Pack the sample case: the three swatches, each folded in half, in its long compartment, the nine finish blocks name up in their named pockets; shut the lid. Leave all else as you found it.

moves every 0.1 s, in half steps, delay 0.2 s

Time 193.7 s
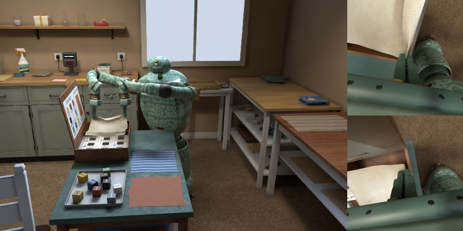C520 R367682744488599499490500600003e354623815 L419680749500600500491500600003e487628724

R499500517 L500502518
R499500514 L499500514
R500500508 L501498510
hold
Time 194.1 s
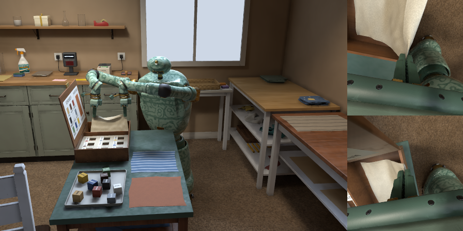C520 R367682748488599499491500600003e353624818 L419681752500600500491500600003e486628726

R501498501
hold
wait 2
R502502493 L502502493
R504506486 L501508486
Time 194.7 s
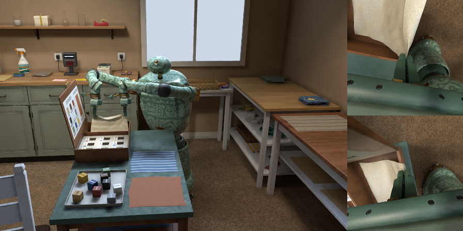C520 R367682748488599499491500600003e353624818 L419681753500600500491500600003e486628726

R504512480499502501500 L502514479
R501518477 L501516477
R501524480 L501522480499500501500
R499526484 L502528485
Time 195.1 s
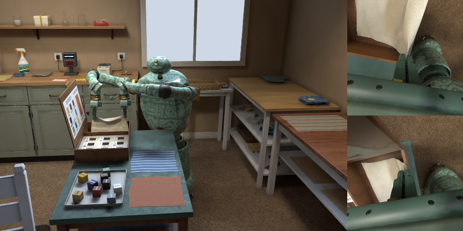C520 R368685744487599499491500600003e353624814 L419683749500600500491500600003e487630724

R498528489 L502530487
R499528490 L501530489
R502524485 L499524484
R502518479 L500518479
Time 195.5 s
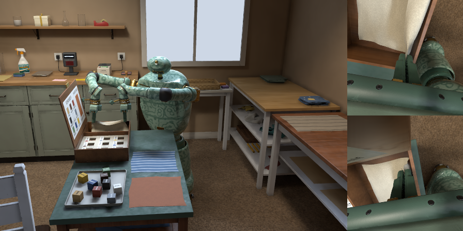C520 R367691741487599499491500600003e353627811 L419690746500600500491500600003e488635722

R501514472 L503514473
R502512469 L504514469
R503512470 L504514469
R503514470 L503514470
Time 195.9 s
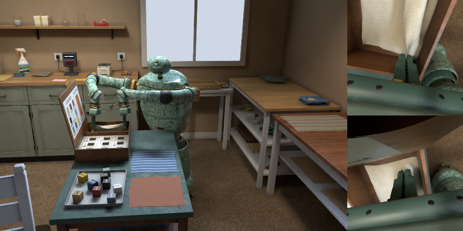C520 R367695735487599499491500600003e355629805 L419694740500600500491500600003e489638720

R501514472 L503514473
R503514473 L503516473
R503516473 L503516473
R501518475 L503518473
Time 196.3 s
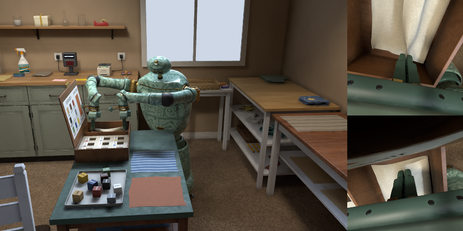C520 R368699728488599499491500600003e357631799 L419697733500600500491500600003e491642719

R501518475 L504518475
R503518476 L503518476
R501516477 L501518477
R501516480 L502516482
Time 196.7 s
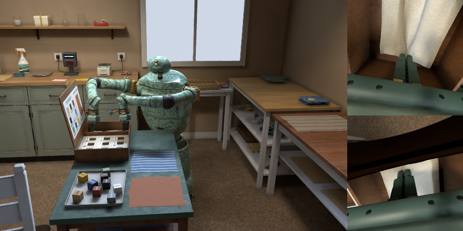C520 R368703723487599499491500600003e360633793 L420702727500600500491500600003e492645717

R501512486 L502512487
R500508492 L500510492
L499504496
L500500500
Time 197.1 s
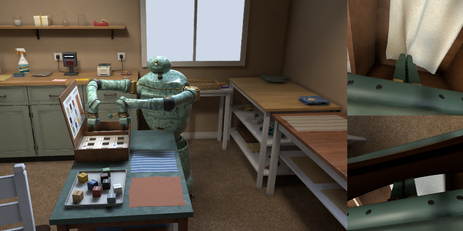C520 R368706719487599499491500600003e361635790 L420705724500600500491500600003e492648717

R500498500
hold
hold
R502496493500500500516 L502496493501500499515
R502492485500500497540 L502492485501500499540
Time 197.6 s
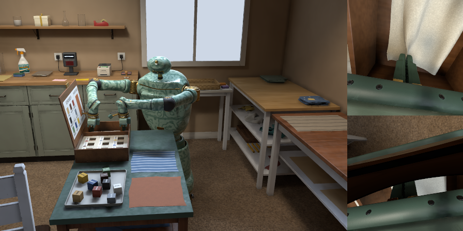C520 R368706719487599499491500600003e361636789 L420705724500600500491500600003e492648717

R504484480500500497525 L504484480500500500539
R502474482500498500500 L502476482500500500510
R502468490 L503470489
R503466497 L503468497
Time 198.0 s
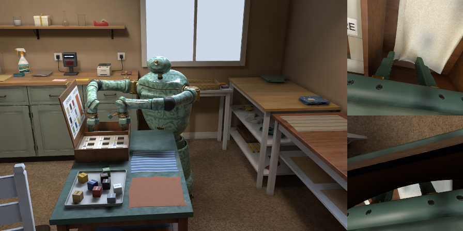C520 R369704715489599499491500600044e363635787 L420703720500600500491500600045e493647717

R501462501 L501466501
R501460501500500500503 L501462501
R504462502 L504464502
R507464502 L506466500
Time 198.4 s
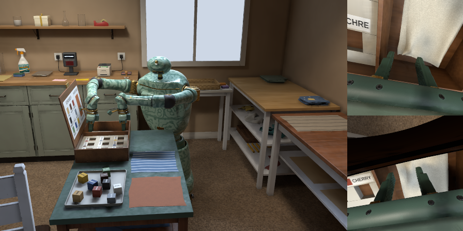C520 R369695714488599499491500600047e365631787 L421695719500600500491500600045e493642717

R508466503 L506466500
R510464502 L507466499
R513466502 L510468499
R517466501 L511466498
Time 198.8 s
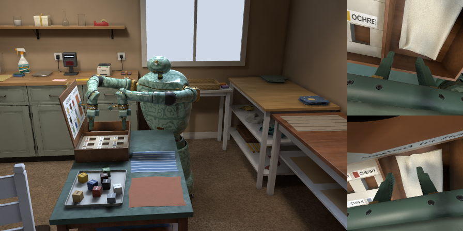C520 R370688715488599499491500600047e366626787 L422687719500600500491500600045e494637717

R520466501 L513466496
R520466501 L514468495
R518470502 L516472494
R518474502 L514474495
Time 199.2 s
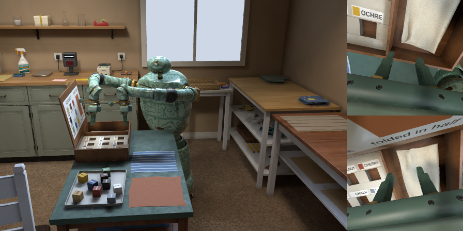C520 R374681715488599499491500600047e368623787 L425681718500600500491500600045e497633717

R515480502 L511480498
R510486502 L509486498
R506492500 L504492499
R503496500 L501496501
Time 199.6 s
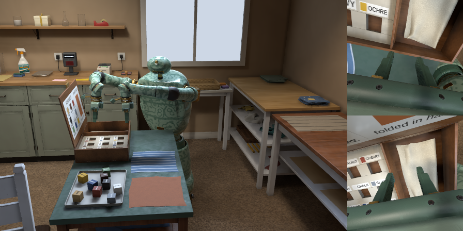C520 R377676715488599499491500600047e369620787 L427676717500600500491500600045e499630716

hold
hold
B500500504
B500500516
R501498501 B500500532
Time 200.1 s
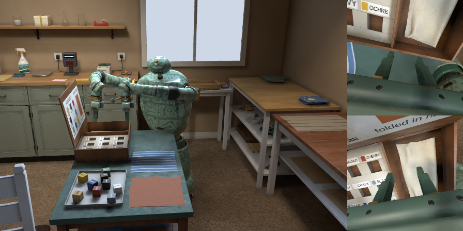C520 R378676714488599499490500600047e370620786 L428676717501600500490500600045e500630716

B501500546
B501500557
B500500564
B500501567
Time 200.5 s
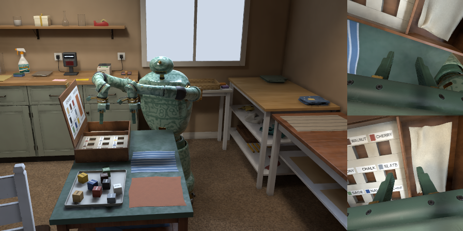C520 R395676700489599497477500597047e377620770 L444676709501600500477500597045e515630718

B501501565
B501500557
B500500545
B500500530
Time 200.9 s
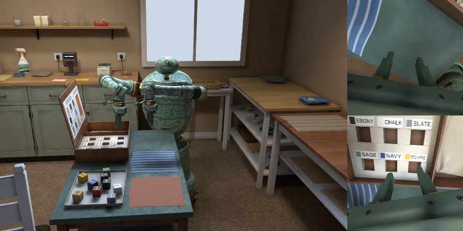C520 R424676683489599495459500591047e393620749 L470676701500600501459499591045e538630724

B500500515
hold
hold
hold
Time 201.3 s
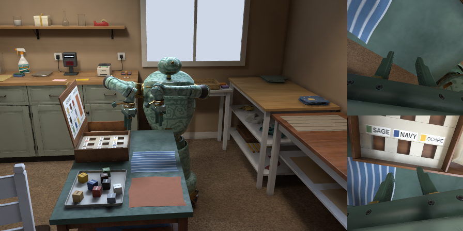C520 R432676679489599495454500589047e398620743 L478676700500600501454500589045e545630726

hold
R509504498500506500500 L513504485500506500500
R517510492500514503497 L527510467500512500500
R528518486501520504500 L539518451500518500500
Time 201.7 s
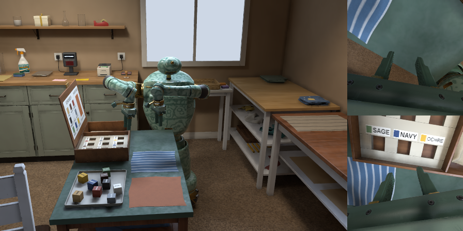C520 R433676679489599495456500590047e399620743 L479676699500600501456500590045e545630726

R533526483501524504500 L547526441499524501500
R531534483501524504500 L545532440499526501500
R528540480498524504500 L544538441500524500500
R524544479497522503500 L541544447499520499500
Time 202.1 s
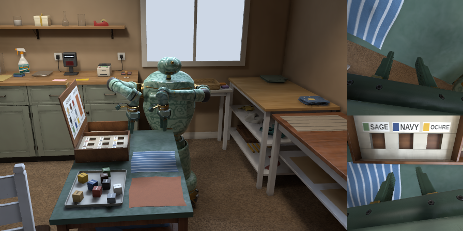C520 R439682676485599498471498596044e407623738 L488682687500600501471499596045e549638724

R524550479499518501500 L538550450497518500500
R519554480497514503500 L532550455499516501500
R515552481496512501500 L526550463500512500500
R509544486497510500500 L517542474499510499500
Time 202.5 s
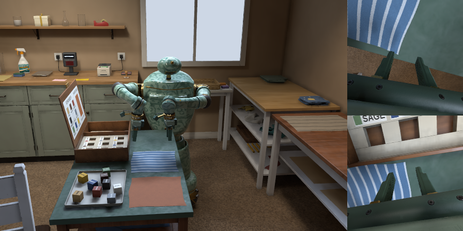C520 R444693671483599499485498599044e415631733 L496692676499600501485499599045e550647723

R508532490497506500500 L512530484497508500500
R503514494 L506514492
L503504497
R499498501500502500500
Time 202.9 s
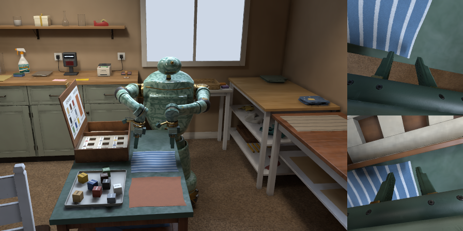C520 R446701668483599498490500600044e418636731 L499700671500600500491499600045e549651723

hold
R501498501500500500500
hold
hold
hold
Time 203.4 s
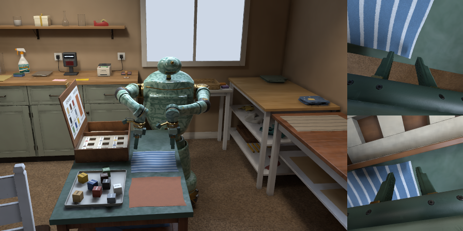C520 R446701668483599498491500600044e418636731 L499700671500600500491500600045e549652723

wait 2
R501504501 L500504503
R501510501 L500510503
R500516500 L499516501
R500522500 L499520501
R501524501 L500522503
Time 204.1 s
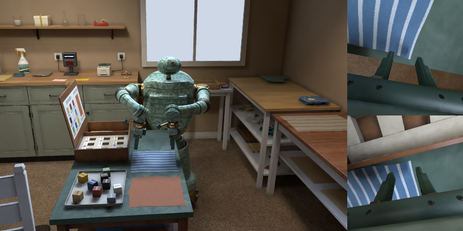C520 R446702668483599498491500600044e419637731 L499701671500600500491500600045e549653723

R503522500 L501522501
R501516499 L501518501
R500510500 L500510503
R499504501 L499504501
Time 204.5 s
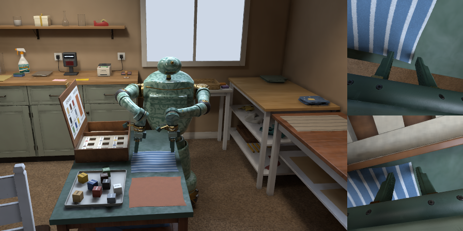C520 R446707668483599498491500600044e419640731 L499707671500600500491500600045e549656723

hold
hold
R501498501
hold
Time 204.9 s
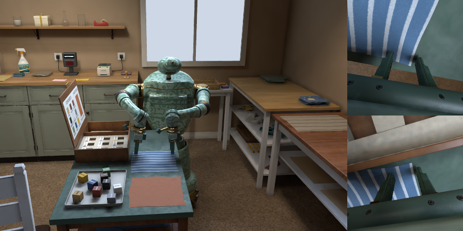C520 R446709668483599498491500600044e419640731 L499708671500600500491500600045e549656724

R501500501
R499502501 L501500501
R499502501 L501502501
R499502501
R500502503 L500502503
R499502501
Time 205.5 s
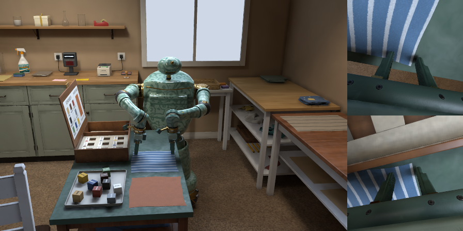C520 R446709668483599498491500600044e419641730 L499708671500600500491500600045e549656723

R500504500 L500502500
L500502500
R500502503
R499504501500498500489 L500502503499500499488
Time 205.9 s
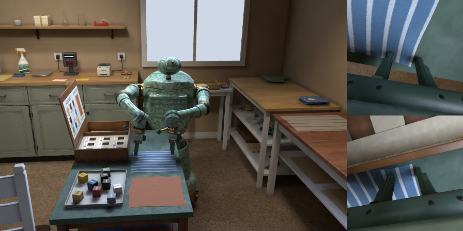C520 R446710668483599498491500600044e419641730 L499709671500600500491500600045e549657724

hold
hold
hold
R500502503501500501490 L499502501503500500490
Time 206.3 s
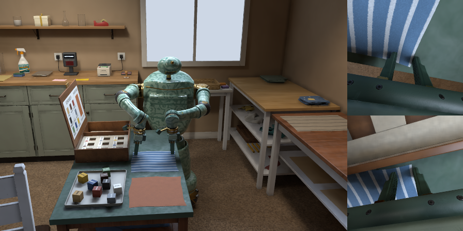C520 R446710668483599498490501600033e419642730 L499709671500600499491501600033e549657724

hold
R500504503500500500497 L500500503500500500497
hold
R500504506503500500490 L500502503501500501490
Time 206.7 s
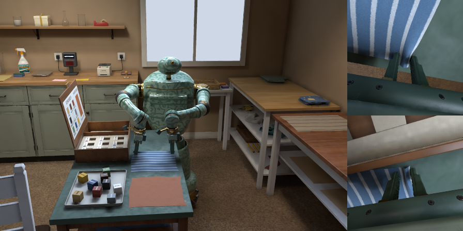C520 R446710668483598498490501600021e419641730 L499709671500600500491500600021e549657724

hold
R500502503501500501494 L500502503500500500494
R500502503500500500494 L500502503500500500494
R500504503
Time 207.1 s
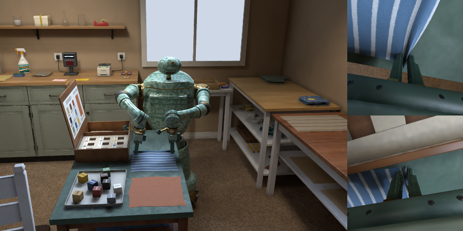C520 R446710668483598498490501600003e419641730 L499709671500600500491500600003e549657724

hold
hold
hold
R500502503
hold
hold
R500504503
hold
hold
hold
R500502503
hold
R500504503
hold
hold
hold
R500502503
hold
R500504503
hold
hold
hold
hold
R500502503
hold
R500504503
hold
hold
hold
hold
hold
R500502503
hold
R500504503
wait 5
R500502503
hold
R500504503
hold
hold
hold
hold
R500502503
hold
R500504503
hold
hold
R500488506 L500488503501500499500
R501470507503500500500 L500470506
R500448508 L500448508
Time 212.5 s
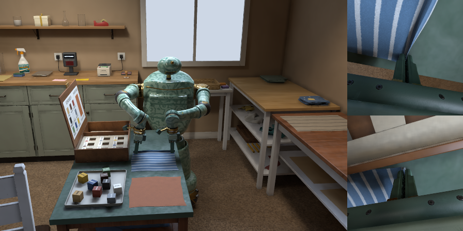C520 R446710668483599498491501600003e418641731 L499709671500600500491500600003e549656723

R502436511 L501434513
R501430513 L499430514
R499432514 L498432515
R498434515497500500500 L498434515497500500500
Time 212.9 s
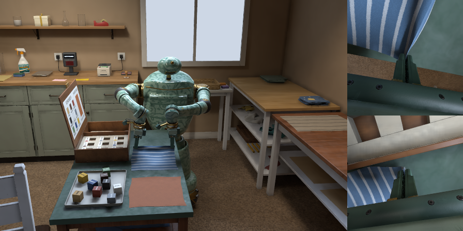C520 R446699670483599498491500600003e417633732 L499697673500600500491500600003e551649723

R498434515494500500500 L498434518494500500500
R498434518493500498500 L498436521494500500500
R498434521493500498500 L497434524494500500500
R497434524494500497500 L496436525493500498500
